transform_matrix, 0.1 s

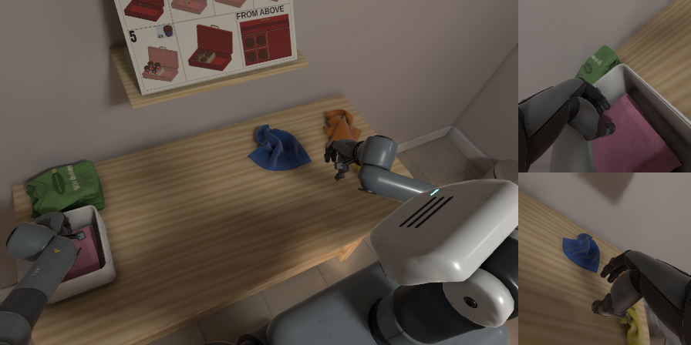R 461 -320 962, -1 1 -100, 96 -27 -1, 49, tips 16 14 123, 27 80 125, 6 80 124, -16 80 121. L 622 430 840, -3 0 -100, -100 6 3, 26, tips 17 -25 124, 25 -68 125, 6 -68 125, -14 -68 121. Base. Camera 66 227 1757, 48 -34 -81, -46 -88 10
right matrix: 0.273 0.962 -0.008 0.461 0.962 -0.273 0.011 -0.320 0.008 -0.010 -1.000 0.962; gripper: 0.049; thumb: 0.016 0.014 0.123; index: 0.027 0.080 0.125; middle: 0.006 0.080 0.124; ring: -0.016 0.080 0.121
left matrix: -0.060 -0.998 -0.028 0.622 -0.998 0.060 -0.001 0.430 0.003 0.027 -1.000 0.840; gripper: 0.026; thumb: 0.017 -0.025 0.124; index: 0.025 -0.068 0.125; middle: 0.006 -0.068 0.125; ring: -0.014 -0.068 0.121
base: 0.000 0.000 0.000

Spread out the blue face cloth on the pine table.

right matrix: 0.273 0.962 -0.008 0.461 0.962 -0.273 0.011 -0.320 0.008 -0.011 -1.000 0.962; gripper: 0.050; thumb: 0.017 0.014 0.123; index: 0.026 0.080 0.125; middle: 0.006 0.079 0.124; ring: -0.015 0.080 0.121
left matrix: -0.059 -0.998 -0.029 0.622 -0.998 0.059 -0.002 0.431 0.004 0.029 -1.000 0.852; middle: 0.006 -0.069 0.124; ring: -0.015 -0.068 0.120
